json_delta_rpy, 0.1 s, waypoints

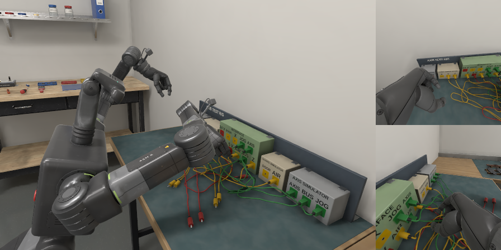R 609 -5 95, 57 4 -82, 7 -100 0, 13, tips 16 27 125, 15 67 126, 7 44 74, -10 40 66, -22 39 59. L 448 310 272, 21 -43 -88, -89 -45 1, 14, tips 15 -26 125, 15 -67 125, 6 -43 74, -10 -40 66, -21 -39 60. Base. Camera 167 -760 531, 32 88 -35, 94 -34 2

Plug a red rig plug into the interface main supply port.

{"right": {"position": {"x": -15.4, "y": 0.4, "z": 15.3}, "rotation": {"roll": 0.1, "pitch": -0.3, "yaw": -0.9}, "thumb": {"thumb_x": -0.1, "thumb_y": 0.0, "thumb_z": 0.0}, "index": {"index_x": -0.1, "index_y": -0.3, "index_z": 0.0}, "middle": {"middle_x": -0.1, "middle_y": 0.1, "middle_z": -0.1}, "ring": {"ring_x": 0.0, "ring_y": 0.0, "ring_z": 0.2}, "little": {"little_x": 0.2, "little_y": 0.0, "little_z": 0.0}}, "left": {"position": {"x": -0.6, "y": 0.1, "z": 0.4}, "grip": 0.15, "thumb": {"thumb_x": 0.5, "thumb_y": 0.3, "thumb_z": -0.1}, "index": {"index_x": -0.2, "index_y": -0.7, "index_z": 0.0}, "middle": {"middle_x": -0.1, "middle_y": 0.0, "middle_z": 0.1}, "little": {"little_x": -0.2, "little_y": -0.4, "little_z": -0.6}}, "base": {"forward": 0.2, "left": 0.0, "turn_left": 0.0}}
